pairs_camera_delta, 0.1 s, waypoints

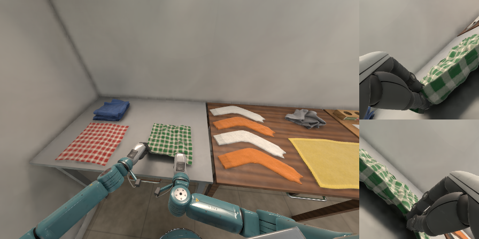R 3 202 603, 6 21 98, 8 -98 21, 0, tips 15 43 125, 22 52 126, 4 46 125. L -171 169 641, 21 23 95, -25 95 -18, 0, tips 14 -46 125, 22 -52 126, 5 -53 126. Base. Head -9 43. Camera 1411, 0 -73 -68

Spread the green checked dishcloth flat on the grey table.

R: position x=+2 y=+1 z=+1 rotation rx=+0.1 ry=-0.2 rz=-0.1 grip=+1 thumb thumb_x=+6 thumb_y=+39 thumb_z=-23 index index_x=-4 index_y=-26 index_z=-15 middle middle_x=+2 middle_y=-12 middle_z=-8 | L: position x=-1 y=-1 z=+1 rotation rx=+0.5 ry=+0.1 rz=-0.3 thumb thumb_x=+7 thumb_y=-41 thumb_z=-23 index index_x=-4 index_y=+27 index_z=-14 middle middle_x=+0 middle_y=+16 middle_z=-9 | base forward=-1 left=+0 turn_left=+0.0 | head pan=+0.9 tilt=+0.3
